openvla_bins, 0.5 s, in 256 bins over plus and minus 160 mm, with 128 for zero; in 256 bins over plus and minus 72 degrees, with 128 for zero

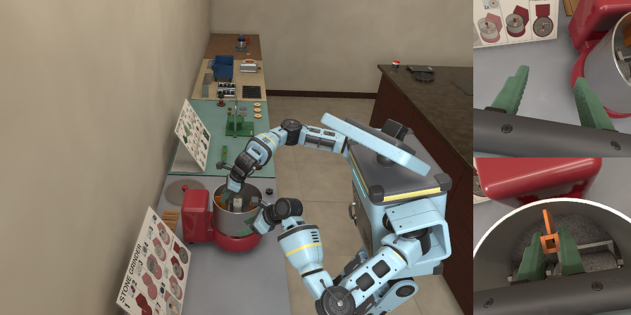R -58 173 1510, -46 75 48, 2 -54 84, 17. L 28 250 1273, -67 41 62, 40 -50 77, 54. Base. Camera 1197, 2 -83 -56

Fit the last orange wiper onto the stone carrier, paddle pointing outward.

127 150 142 128 128 128 3 128 128 128 128 128 128 126 128 128 128
